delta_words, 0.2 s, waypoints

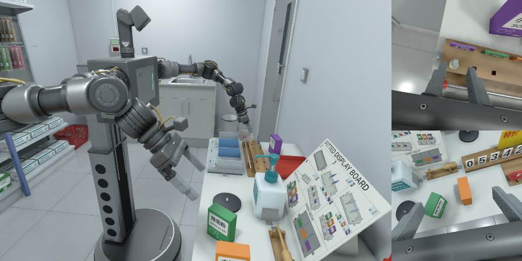R 6 316 453, 69 72 -12, -17 0 -99, 110. L 360 529 1310, 46 88 -6, -12 0 -99, 32. Base. Camera 607, 0 38 93, 100 -1 0

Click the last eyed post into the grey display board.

R right 0 L right 5 down 6 near 1 tipaway 0 B500500500
